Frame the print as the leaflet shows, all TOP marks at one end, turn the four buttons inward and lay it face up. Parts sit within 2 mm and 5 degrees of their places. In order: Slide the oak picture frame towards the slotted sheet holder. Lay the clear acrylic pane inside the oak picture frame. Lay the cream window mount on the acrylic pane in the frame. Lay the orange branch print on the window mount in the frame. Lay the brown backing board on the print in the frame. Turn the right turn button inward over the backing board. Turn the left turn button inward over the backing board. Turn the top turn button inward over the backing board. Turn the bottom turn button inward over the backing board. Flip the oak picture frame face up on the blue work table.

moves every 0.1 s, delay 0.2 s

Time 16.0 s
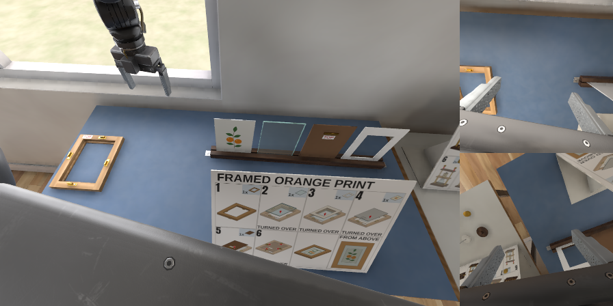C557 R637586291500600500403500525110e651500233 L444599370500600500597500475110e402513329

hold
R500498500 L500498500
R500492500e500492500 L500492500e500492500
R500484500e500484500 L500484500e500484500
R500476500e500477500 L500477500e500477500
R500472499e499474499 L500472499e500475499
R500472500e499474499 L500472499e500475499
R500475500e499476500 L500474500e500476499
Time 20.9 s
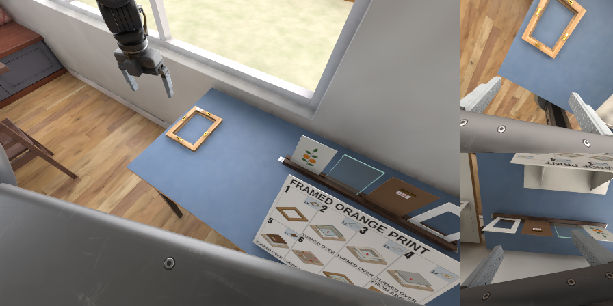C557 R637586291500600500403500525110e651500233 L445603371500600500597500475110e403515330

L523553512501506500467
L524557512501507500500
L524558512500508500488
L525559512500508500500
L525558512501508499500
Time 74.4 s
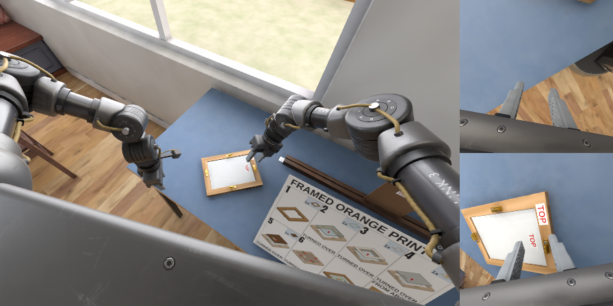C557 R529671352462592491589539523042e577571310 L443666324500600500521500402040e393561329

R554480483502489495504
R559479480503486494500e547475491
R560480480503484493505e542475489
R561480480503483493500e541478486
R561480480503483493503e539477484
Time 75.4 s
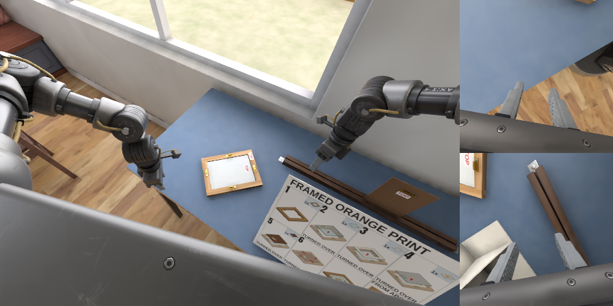C557 R585651335485598490573518566059e619547299 L443666324500600500521500402040e393561329

R558475482502492497500e536484467
R558477481502493497500e534487465
R557476482501494497500
R557476482501494498500
R556478482501494498500e524492467
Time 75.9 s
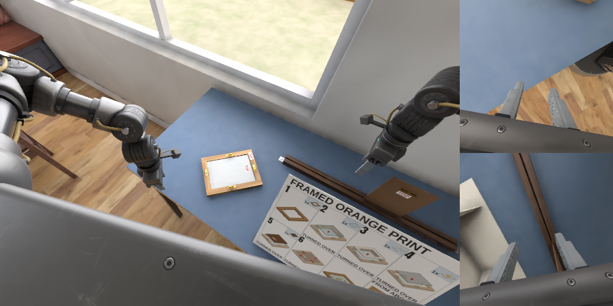C557 R614638326492599493564511576059e638538284 L443666324500600500521500402040e393561329

R550480483501495498500
R544485484501495498500
R534490487501496498500
R524496490501497498500
R512498494500498499500
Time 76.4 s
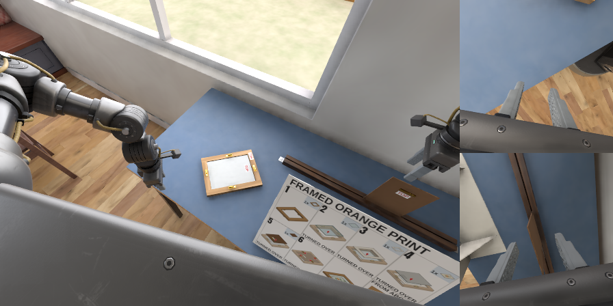C557 R640629318495600494557507582059e650534268 L443666324500600500521500402040e393561329

hold
R500500500
hold
hold
R496508495501500499489
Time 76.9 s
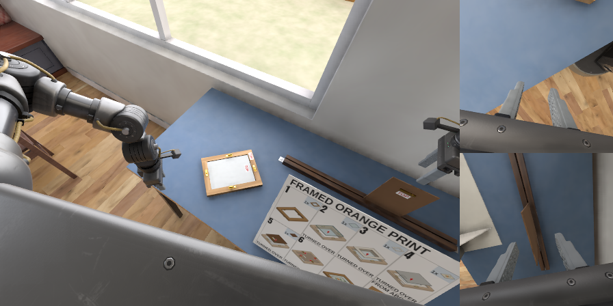C557 R645628316497600494555507584059e652533264 L443666324500600500521500402040e393561329

R492516489502500499476
R491523486503500499500
R492525488502500499481
R494526492
R497523497e502518500
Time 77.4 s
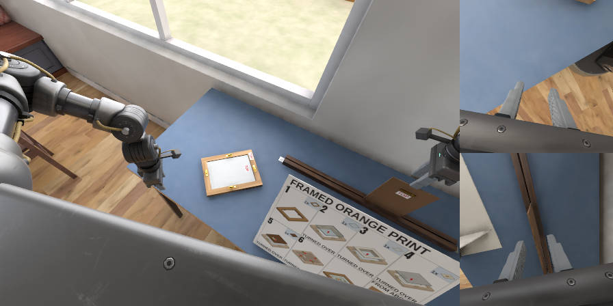C557 R642635312498600497555504584029e654536261 L443666324500600500521500402040e393561329

R499514500e502514499
R500506500
hold
R500499499501500500471
hold
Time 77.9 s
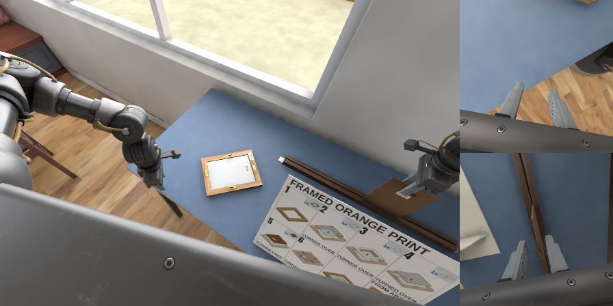C557 R641643310498600497555503584029e655543261 L443667324500600500521500402040e393561329

hold
hold
hold
hold
R499494499501500499500
R499487498
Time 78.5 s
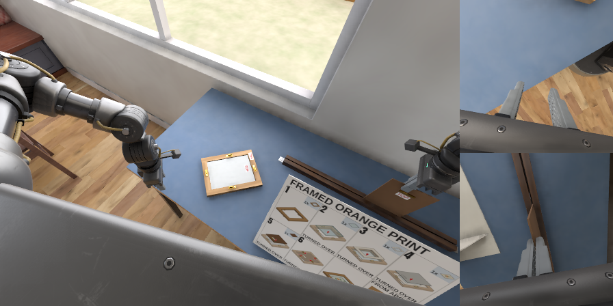C557 R641643310498600498555503584002e655543260 L443667324500600500521500402040e393561329

R498478497501500499500
R496474498501500499500
R486477502
R472483507500501501500
R456488514500502502500
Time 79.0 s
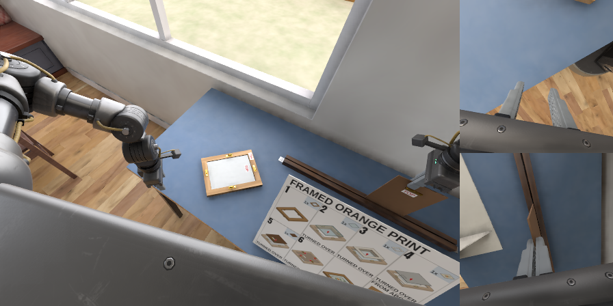C557 R640634309500600500555500584002e656539258 L443667324500600500521500402040e393561329

R446491518500503503500
R440493521500503503500e479494535
R436493523500503503500
R436494523500504504500
R435495523500505505500
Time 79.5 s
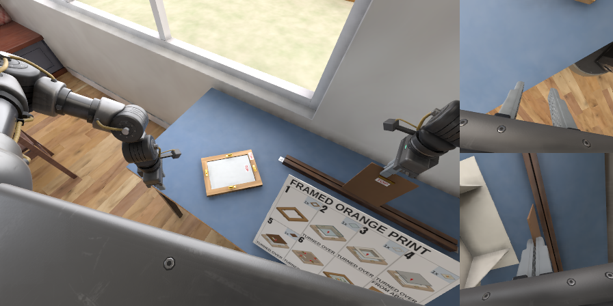C557 R615628317496600500558502581002e650535268 L443666324500600500521500402040e393561329

R436497524500506505500
R436497525500506505500
R436498526499507506500
R435498525499508506500e461505533
R435499524498510506500e459506531
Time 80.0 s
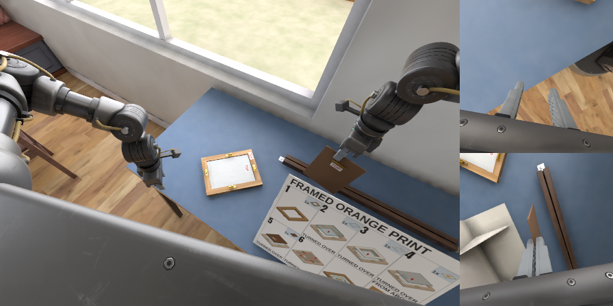C557 R583626329489599500565507576002e634536288 L443666324500600500521500402040e393561329

R435500522497511507500e458508528
R434502520496513508500
R434503518496514507500
R433505514496514507500
R432507511495514507500
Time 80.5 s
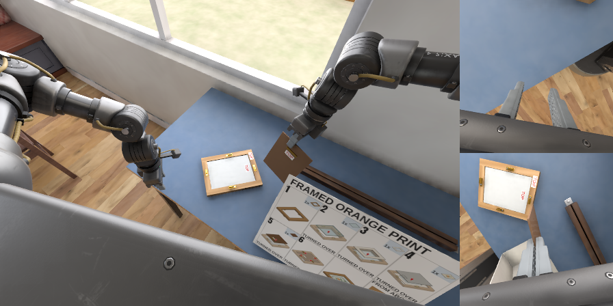C557 R549627340477597498577520561002e613540303 L443666324500600500521500402040e393561329

R433509508495514506500
R434510507495514506500
R441511505496513505500
R449511503497512505500
R461512502497511505500
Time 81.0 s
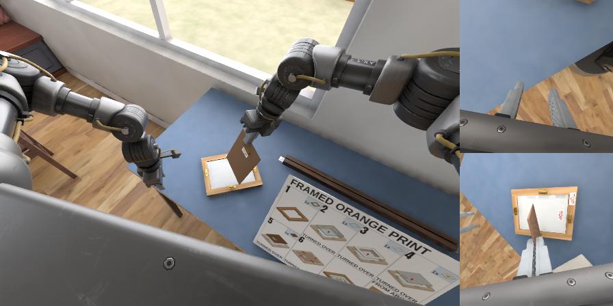C557 R516631345466594496586533538002e589550311 L443666324500600500521500402040e393561329

R474512501498510505500
R487508501
R496503500500502502500
hold
hold
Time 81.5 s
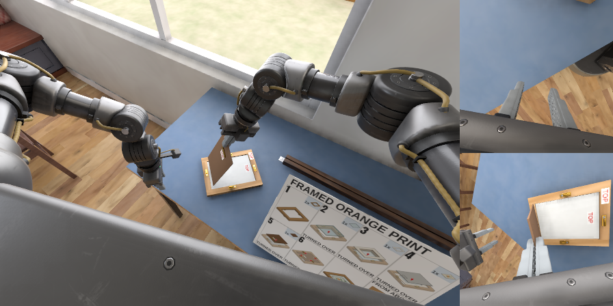C557 R500636346459591498589540523002e578558312 L443666324500600500521500402040e393561329

hold
R500505500
R501510500
R500514499
R499513500
R499509499
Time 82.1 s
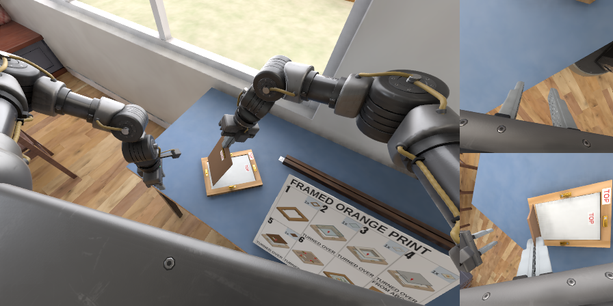C557 R501638346459591498588540523002e578560312 L443666324500600500521500402040e393561329

hold
R500501497
R500501496499501500500
R499502499497500499500
R499503503496500499500
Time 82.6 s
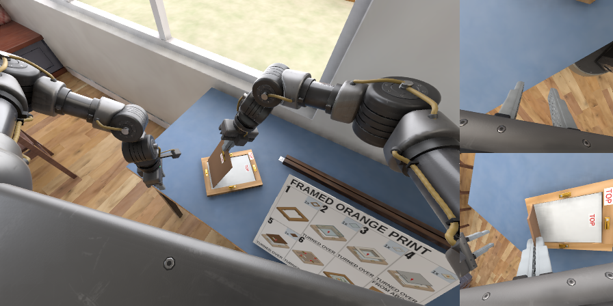C557 R500642345459591498588540523002e577562312 L443666324500600500521500402040e393561329

R497503506496500499500
R497503506496500499500
R497501504498500499500
R498500502499500499540
R500500500500500500500
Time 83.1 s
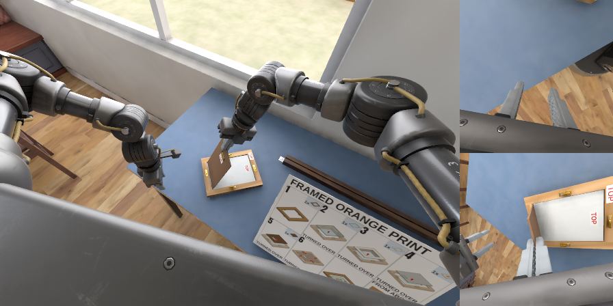C557 R499643346460591492589541520002e571562312 L443666324500600500521500402040e393561329

R500500500
hold
hold
hold
R501500500
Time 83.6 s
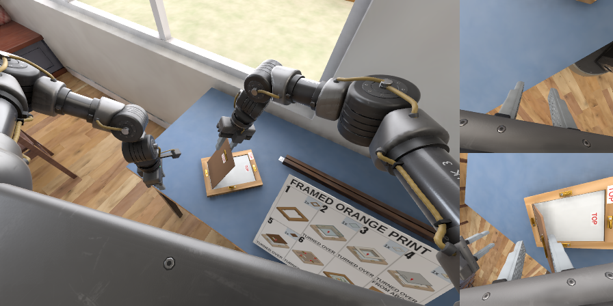C557 R499643347460591491589541520042e569562312 L443666324500600500521500402040e393561329

R505504501
R510508502
R517514504
R522518505
R525523505
R525527505
